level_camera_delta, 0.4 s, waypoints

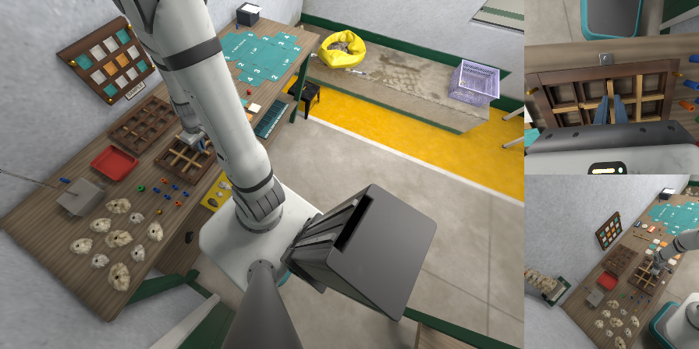R -252 618 400, -8 99 -8, -49 -10 -87, 9. Base. Camera 1486, 0 91 41, 100 0 0

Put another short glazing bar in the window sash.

R502506500500500501491 B499500500
